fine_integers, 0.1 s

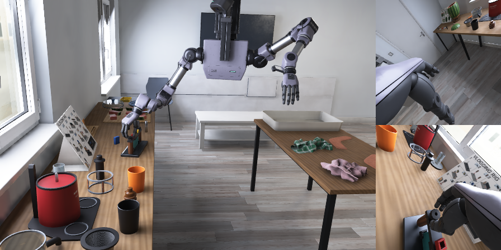R 483 -506 127, -1 -1 -100, 81 -58 -1, 32, tips 15 23 124, 23 70 125, 5 70 125, -11 40 65, -27 38 59. L 517 347 406, 0 0 -100, -100 0 0, 96, tips 15 12 123, 26 -105 124, 5 -106 125, -16 -106 122, -40 -102 103. Base. Camera 2255 115 743, -95 -15 -28, -16 99 3
48302,-50569,12706,27937,14354,-229,3207,1487,2316,12416,2255,7001,12515,500,7046,12543,-1132,4001,6512,-2706,3764,5903,51696,34712,40625,22205,-22212,18,9600,1503,1198,12309,2592,-10543,12444,500,-10619,12530,-1612,-10633,12168,-3972,-10202,10318,0,0,0

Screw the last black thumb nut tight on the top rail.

48313,-50657,12704,23476,20969,-113,3199,1498,2327,12417,2298,7003,12514,500,7037,12547,-1149,4002,6530,-2726,3738,5962,51703,34697,40616,22212,-22217,6,9600,1500,1196,12309,2592,-10542,12444,500,-10618,12530,-1612,-10633,12168,-3972,-10202,10319,-21,-7,0
